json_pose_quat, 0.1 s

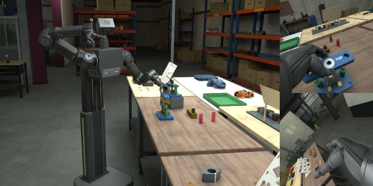R 380 -361 644, 96 13 -23, 6 -95 -30, 81, tips 13 -10 103, 18 89 104, 3 90 105, -11 90 102, -24 88 86. L 441 288 191, 34 -33 -88, -70 -71 0, 37, tips 14 -14 105, 20 -63 105, 6 -63 105, -9 -36 47, -18 -35 43. Base. Camera 1624 -1523 714, -61 76 -23, 78 62 0
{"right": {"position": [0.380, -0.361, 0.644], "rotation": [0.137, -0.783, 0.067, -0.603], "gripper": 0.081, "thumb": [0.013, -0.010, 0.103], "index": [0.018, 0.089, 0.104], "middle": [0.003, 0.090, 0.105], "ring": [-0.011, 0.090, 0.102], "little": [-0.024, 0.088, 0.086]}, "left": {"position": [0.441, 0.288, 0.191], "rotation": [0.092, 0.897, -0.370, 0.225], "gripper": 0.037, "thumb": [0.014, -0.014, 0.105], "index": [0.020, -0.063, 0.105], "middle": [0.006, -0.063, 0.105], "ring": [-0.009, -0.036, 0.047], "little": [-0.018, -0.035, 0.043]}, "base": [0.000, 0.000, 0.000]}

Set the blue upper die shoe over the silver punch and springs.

{"right": {"position": [0.381, -0.364, 0.643], "rotation": [0.139, -0.783, 0.067, -0.603]}, "left": {"position": [0.441, 0.286, 0.193], "rotation": [0.091, 0.897, -0.370, 0.224], "gripper": 0.022, "thumb": [0.018, -0.057, 0.086], "index": [0.018, -0.041, 0.098], "middle": [0.004, -0.041, 0.096], "ring": [-0.009, -0.035, 0.047], "little": [-0.018, -0.036, 0.043]}, "base": [-0.005, 0.010, -0.001]}
